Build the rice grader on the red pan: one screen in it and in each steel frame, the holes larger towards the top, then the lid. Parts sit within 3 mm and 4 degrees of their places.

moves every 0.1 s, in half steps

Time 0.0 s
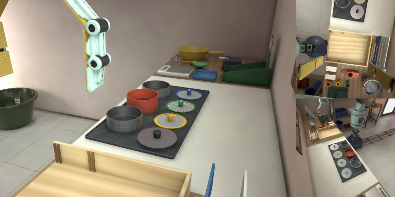C523 R459540354500600500594500466176e387365377

hold
B500495500
B500483500
B500468500
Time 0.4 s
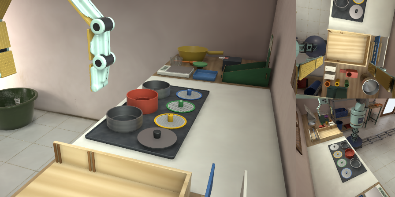C523 R462540353501600500594499466176e389364377

B501456500
B501454500
B500461500
B500478500
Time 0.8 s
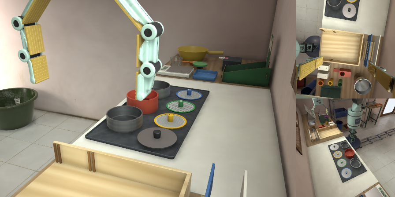C523 R479540347500600500594500466176e406365371

hold
hold
hold
hold
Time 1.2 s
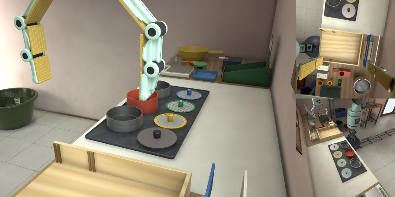C523 R479540347500600500594500466176e407365370

hold
hold
hold
hold
R503502508500500500460
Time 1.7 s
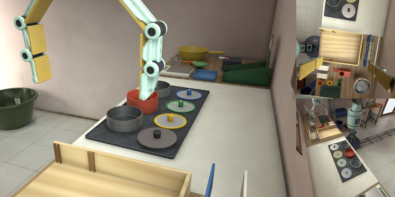C523 R479540347500600500594500466176e407365370

R507506518500500500460
R513510535500500500460
R518514551
R524520570500500500460
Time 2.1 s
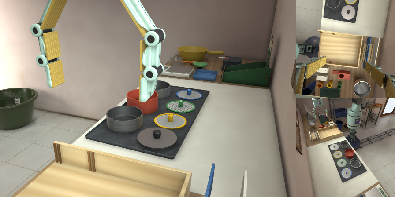C523 R481542353500600500594500466151e410366374

R530524584500500500460
R536528596501500499460
R537528600501500499460
R537528603501500499460
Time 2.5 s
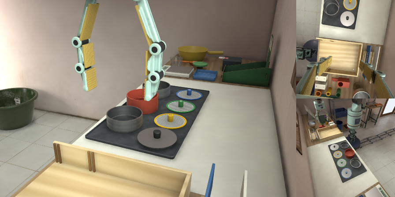C523 R487546370500600499594500466118e417369384

R539530604503500500460
R539530604504500499460
R537530603504500499462
R537528603
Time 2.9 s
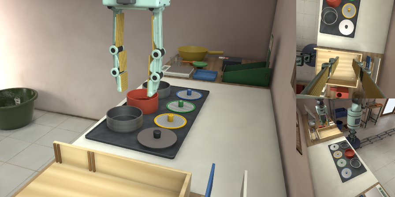C523 R495553394499600499594500465053e425374396

R537528603
R539530604
R537530605
R537532603
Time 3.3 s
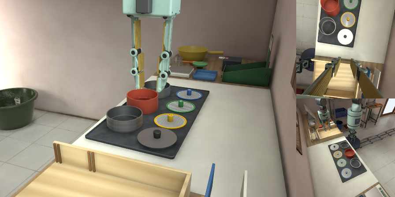C523 R503559415499600498594501465044e432381409

R537534600
R537542597
R536548596
R533554593
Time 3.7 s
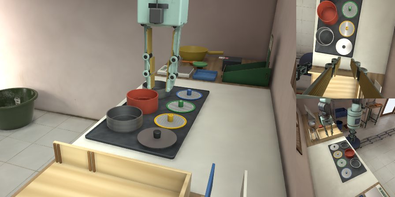C523 R509566433498600498594501465044e440390422

R533558590
R534562588
R533564587
R533566587
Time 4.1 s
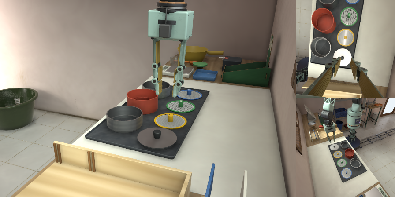C523 R516578452498600499594501465044e448403434

R533566587
R533564581
R530558576
R525550563
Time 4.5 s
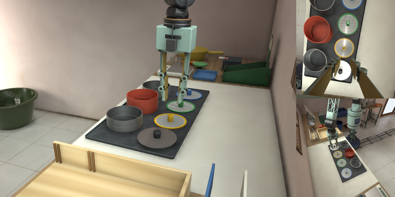C523 R522593471498600499594501465044e454417446

R521540551
R515528534
R509516522
R504508510
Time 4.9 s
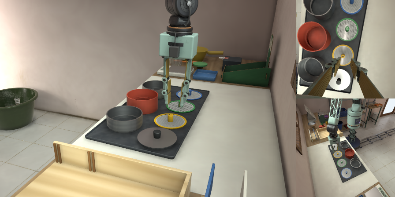C523 R525599479499600499594501466044e456424452

hold
hold
hold
R500508500
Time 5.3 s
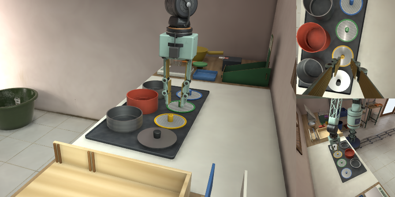C523 R526600480500600500594500466044e456424452

R496522501
R493540504
R490552507
R486558509
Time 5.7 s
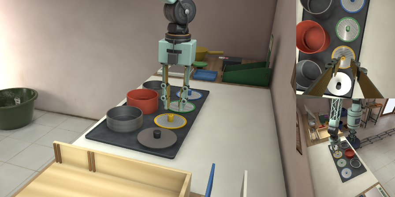C523 R524607481499600500594501466044e458429453

R485554510
R487542507
R493530504500498497460
R496516501501498499460
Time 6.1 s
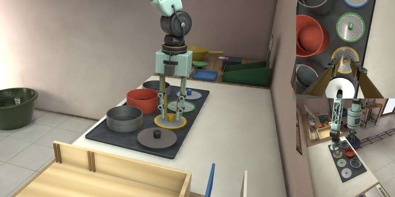C523 R522615482500600500594500466044e460435456

R499508501501500499460
R501504501500500500468
R500502500500500500500
hold
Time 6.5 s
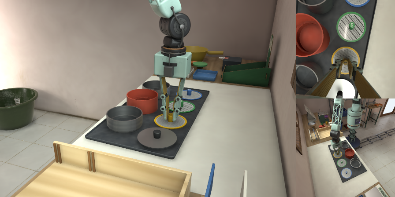C523 R522617482500600500594500466021e460435456

R500502500
hold
hold
R499490501
R497476503
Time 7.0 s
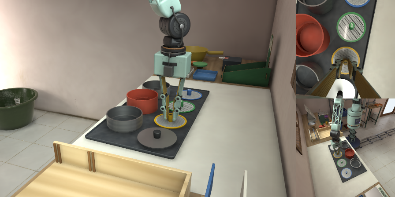C523 R522616482500600500594500466021e460435456

R494448506
R494428509
R490416513
R485420519
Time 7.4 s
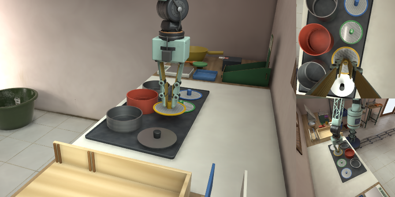C523 R520601484501600501594499466021e455424455

R471440533
R460460547
R447486563
R439498572
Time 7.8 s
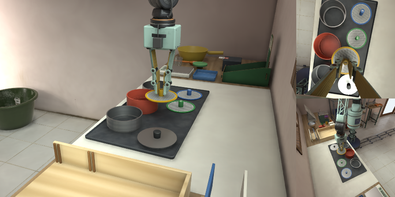C523 R511594495501600500594499466021e447416460

R436506575
R438510573
R442512569
R447514563
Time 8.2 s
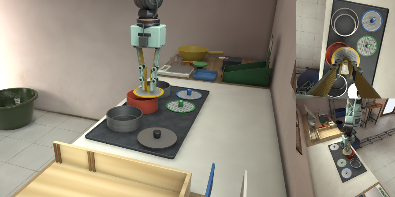C523 R498596510501600499594499466021e440416472

R461510546
R475508529
R488504513
R497502503
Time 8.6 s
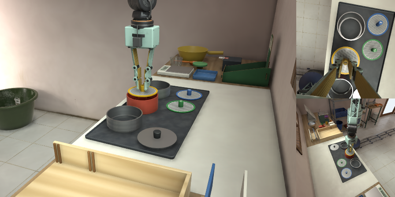C523 R493598515501600500594499466021e437416477

hold
hold
R499502496
R496504493
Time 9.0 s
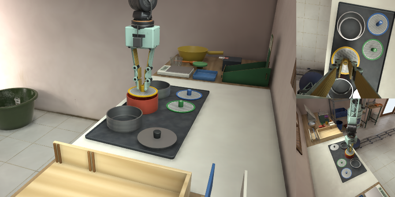C523 R493598515500600500594500466021e438416476

R497508494
R500512497
R500516500
R500522500
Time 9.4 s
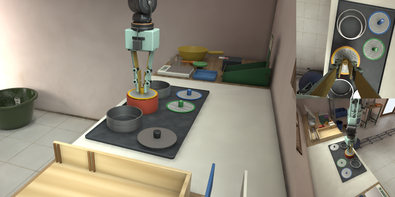C523 R493601514500600500594500466021e439418476

R500532500
R500540500
R500538500
R500530500
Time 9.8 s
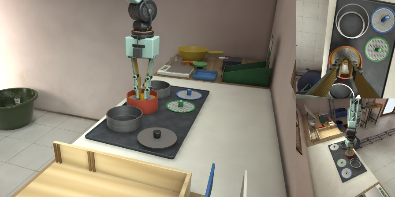C523 R493608514500600500594500466021e441423478

R500520500
R500512500
hold
hold
R500502500500500500517
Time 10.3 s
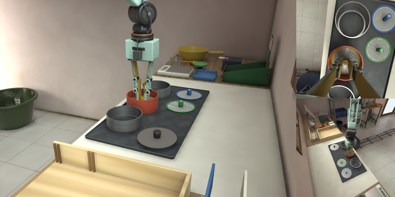C523 R493610514500600500594500466021e442425479

R500500500
R500498500
R500496500
R501486504
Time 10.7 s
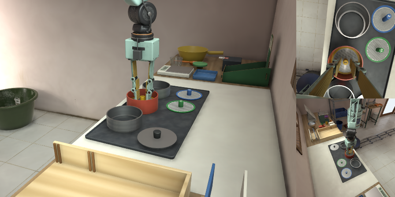C523 R493610514500600500594500466038e442425479

R503474508
R506450514
R509434520500500500540
R512426528500500500540
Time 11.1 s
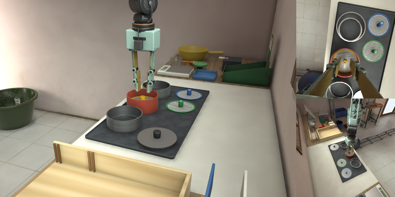C523 R494599517501600501594500466040e439419478

R513432538499500501540
R521456553499500501540
R527484567499500501540
R531512580500500500540
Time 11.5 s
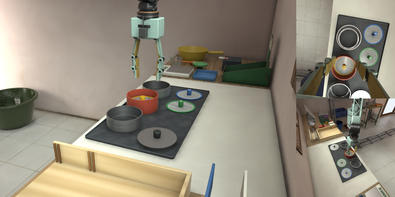C523 R499591529500600499594500466095e436418481

R533526584500500500540
R534536586501500499540
R533542581501500499540
R528548572503500497527
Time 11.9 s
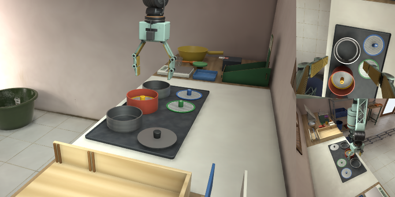C523 R505598546499600498594501466153e438433490

R524550559
R516546541
R509532522
R504516510
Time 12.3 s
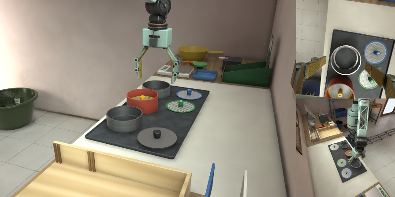C523 R508605553499600499594500466158e440445496

hold
hold
hold
R501522499
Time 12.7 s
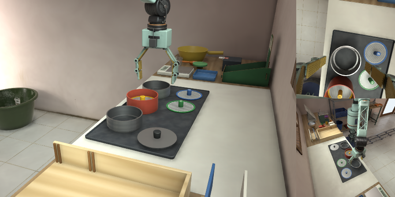C523 R508606553500600500594500466158e440444496

R501542499
R501556499
R500546500500500500462
R500528500
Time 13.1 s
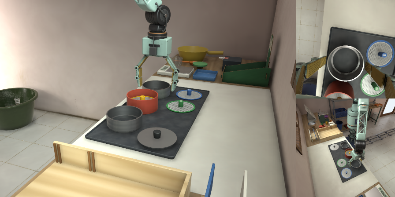C523 R508616553500600499594500466153e442451497

R501516501501500499500
hold
R500500500
hold
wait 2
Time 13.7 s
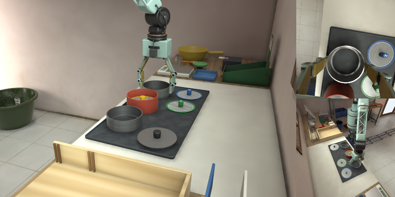C523 R509617553500600500594500466136e442452498

hold
R499488499
R500474497
R497446494
R496428490
